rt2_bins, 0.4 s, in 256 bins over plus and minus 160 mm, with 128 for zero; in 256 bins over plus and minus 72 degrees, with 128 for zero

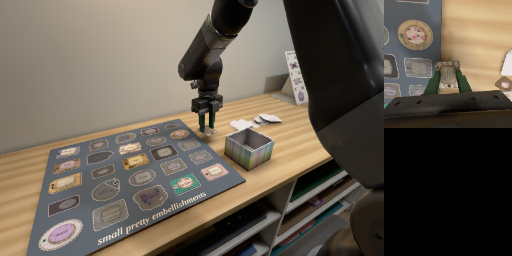R 603 -67 58, 0 -1 -100, 14 -99 0, 35. Base. Camera 85 276 403, 77 -41 -49, -48 -88 -1

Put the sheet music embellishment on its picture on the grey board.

0 126 155 129 128 128 53 180 128 128 128
